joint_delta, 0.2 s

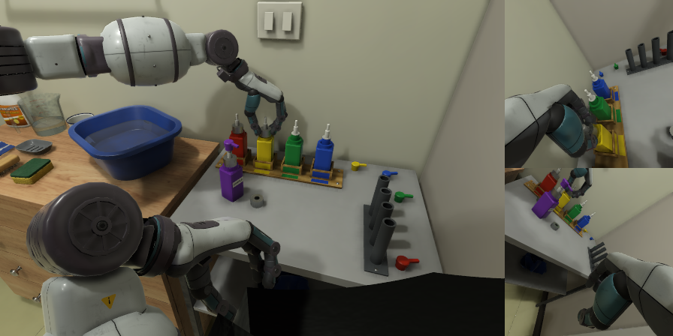R joints 16 -4 -52 138 -67 -115 19, 377 -19 911, 0 -39 -92, 95 -29 12, 50, tips 22 23 154, 30 93 155, 6 93 154. L joints 97 42 -80 81 91 -51 -21, 844 154 935, 0 0 -100, -58 81 -1, 22, tips 22 -36 153, 29 -79 154, 6 -79 154. Torso joints 479. Base. Camera 163 -145 1306, 74 37 -57, 44 -90 -2

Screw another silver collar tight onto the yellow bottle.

R500500500500500500500501t500500500i500499500m500500500 L499500500500499500500485t503469489i500519494m500511496 B500500500
